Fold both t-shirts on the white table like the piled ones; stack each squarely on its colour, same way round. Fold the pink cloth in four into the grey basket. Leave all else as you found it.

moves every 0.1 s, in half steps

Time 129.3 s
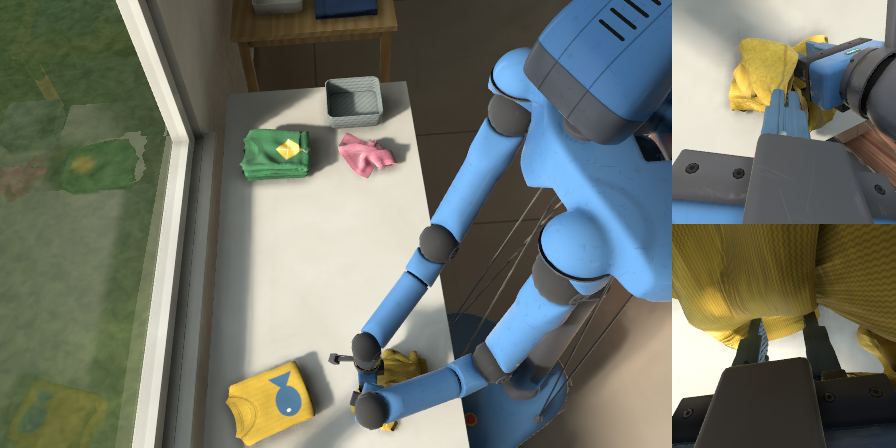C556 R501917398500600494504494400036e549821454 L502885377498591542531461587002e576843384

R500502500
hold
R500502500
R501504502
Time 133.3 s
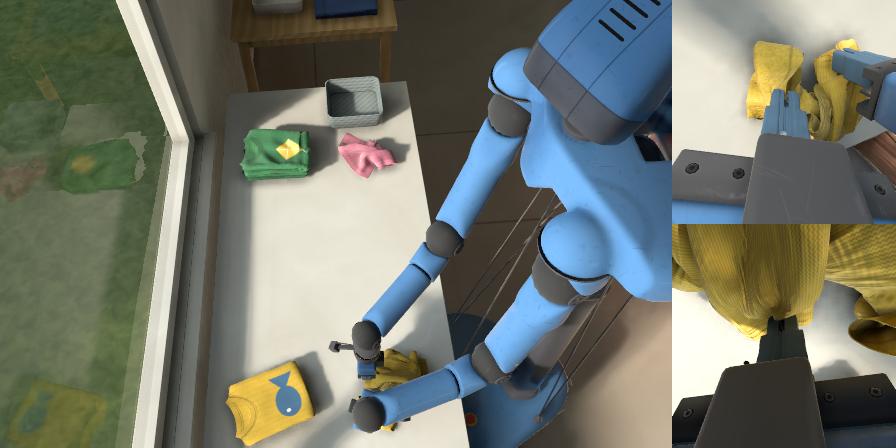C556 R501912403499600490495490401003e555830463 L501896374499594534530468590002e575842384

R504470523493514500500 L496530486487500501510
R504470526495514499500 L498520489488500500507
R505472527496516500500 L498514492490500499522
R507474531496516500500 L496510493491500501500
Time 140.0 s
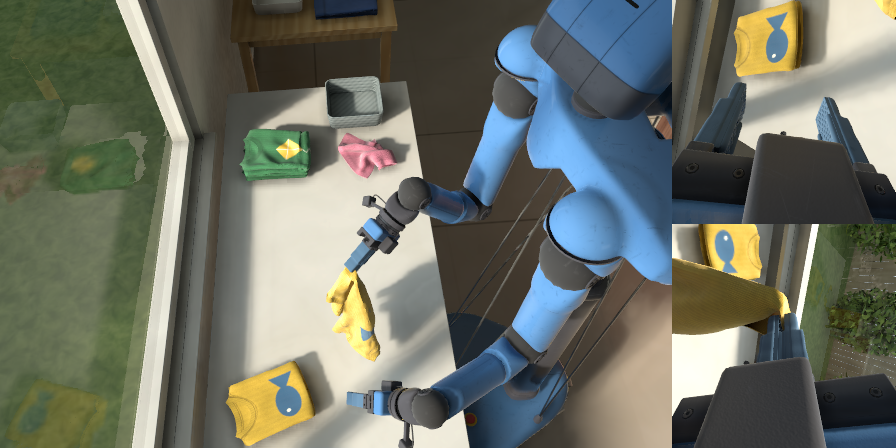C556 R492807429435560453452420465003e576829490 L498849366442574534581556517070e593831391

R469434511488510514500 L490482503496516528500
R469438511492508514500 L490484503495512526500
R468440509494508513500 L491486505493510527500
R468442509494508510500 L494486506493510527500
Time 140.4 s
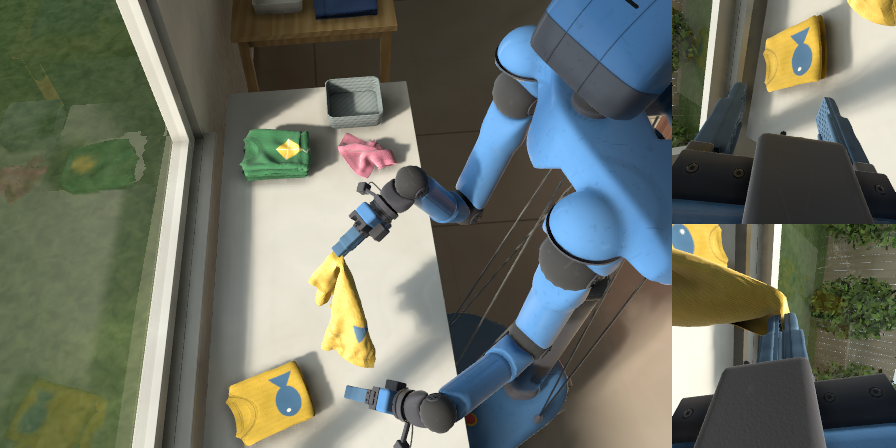C556 R485792431426549454459413474003e570827486 L496845367430560538567574505070e596831393

R467446510493506509500 L494486506494508525500
R467450510494506510500 L492488507494508525500
R467452510494506510500 L490488506494508525500
R467454510494506510500 L492490507493508523500
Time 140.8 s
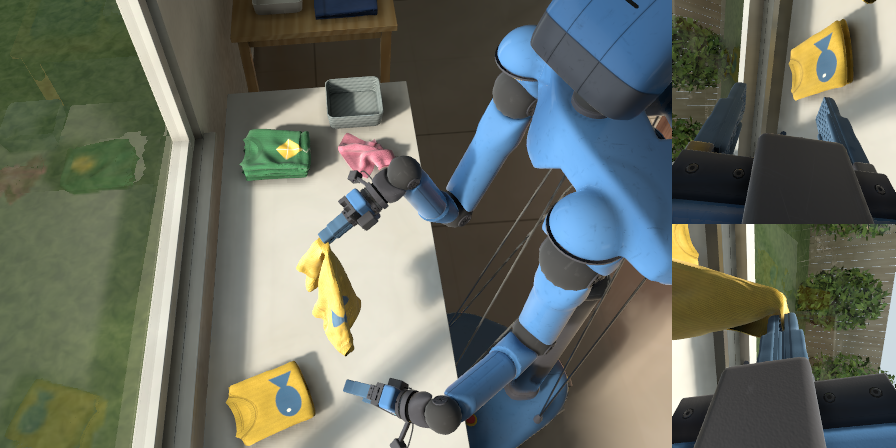C556 R477781434420542456464409479003e561824482 L494842368422549540552585497070e599830395

R468456509495506508500 L494490506493508520500
R470460508495506508500 L494490506493506520500
R471462510495504508500 L494492506495506519500
R471466510496504509500 L494494506495506519500
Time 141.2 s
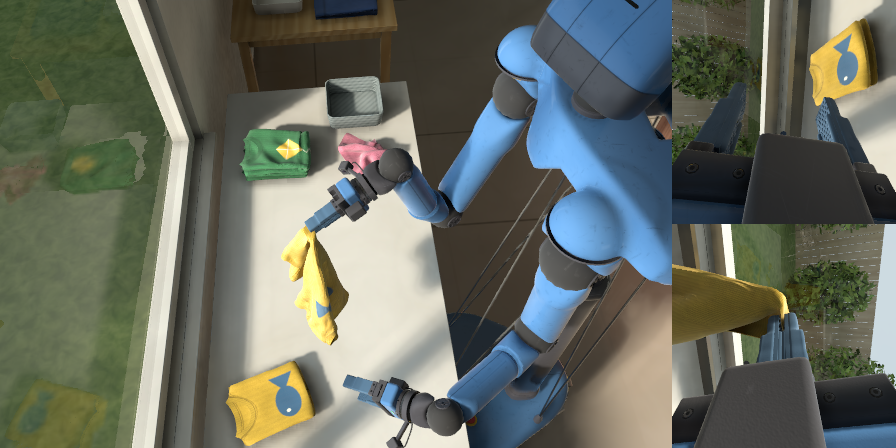C556 R470773436417536458468407484003e555821480 L493841369418539542538592490070e600830397

R473468509495504508500 L494492506496506516500
R476472507497504506500 L494494506495506515500
R481476507497504506500 L496494505496504514500
R488486503
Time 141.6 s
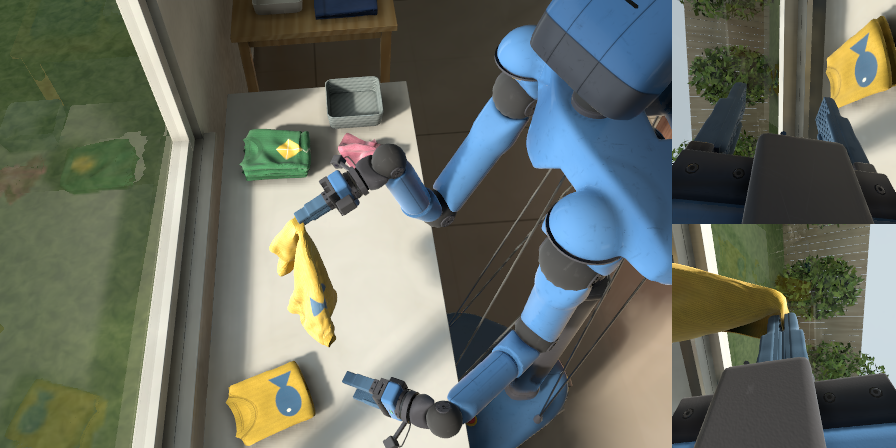C556 R465767437414531459472405487003e550819479 L491839370416531544528595486070e601830397

hold
hold
hold
R501498502
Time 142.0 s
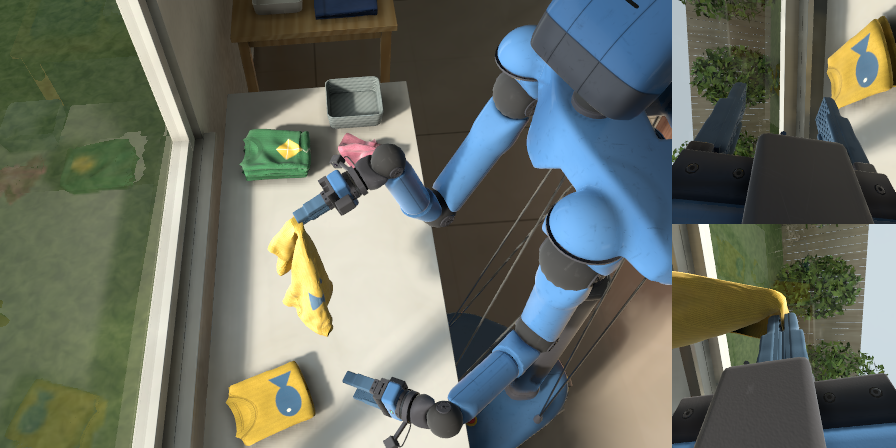C556 R465767437414531459472405487003e550819479 L492839370416531544528595486070e601830397

L500500500
hold
hold
hold
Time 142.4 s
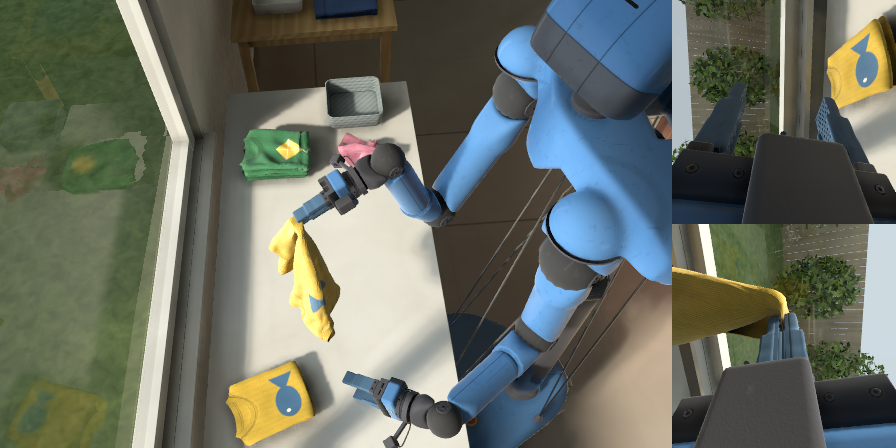C556 R465767437414531459472405487003e550819479 L491839370416531544528595486070e601830397

hold
hold
B500499500
B500495500
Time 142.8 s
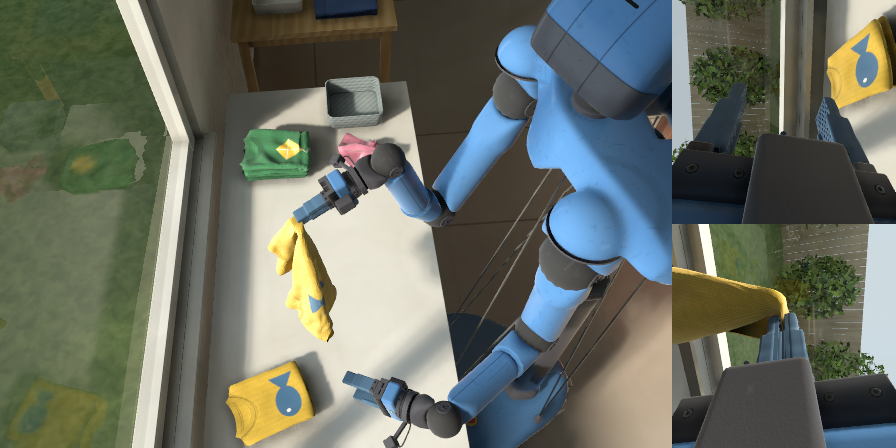C556 R465767437414531459472405487003e550819479 L491839370416531544528595486070e601830397

B499486500
B499474499
L501496509498500501500 B498464499
B498456499
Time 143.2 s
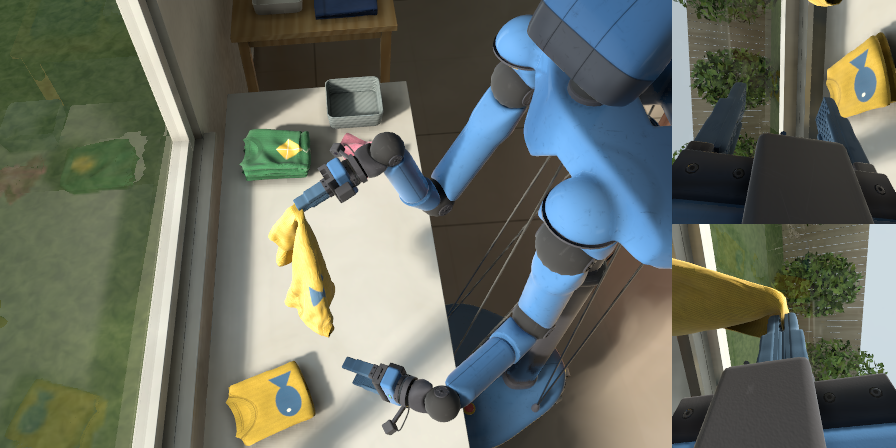C556 R465767446414531460472405486003e550819489 L491840379416530544527595487070e601830407

B497450499
B498447499
B498446499
B498448499
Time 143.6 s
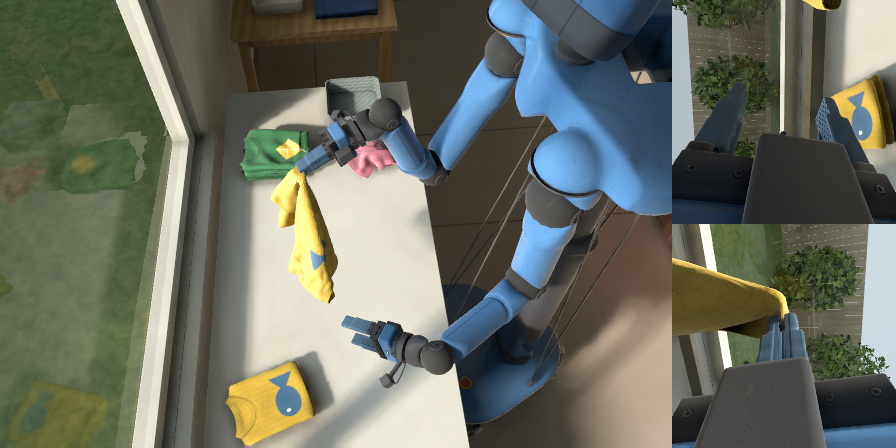C556 R465767475414531460472405487003e550819512 L491839407416531544527595486070e600830430

B497451500
B497457500
B498464499
B499473499
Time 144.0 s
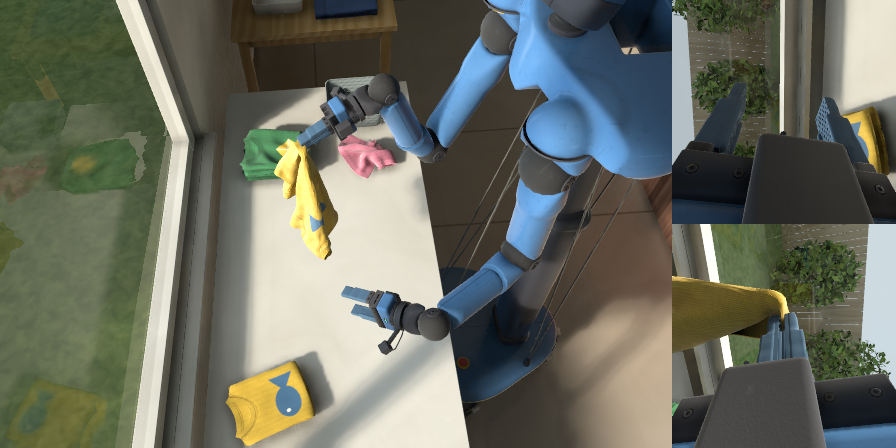C556 R465767494414531460472405487003e550819532 L491839426416531544527595486070e601830450

B499483500
hold
hold
hold
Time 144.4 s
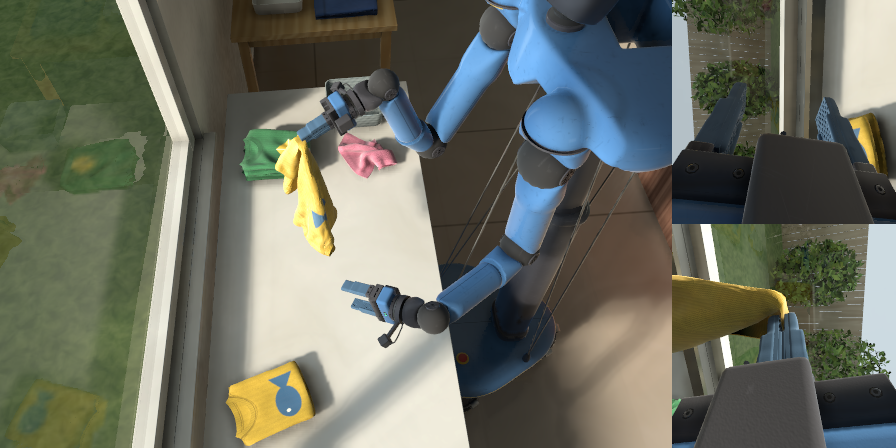C556 R465767495414531460472405487003e550819536 L491839428416531544527595486070e601830454

hold
hold
hold
hold
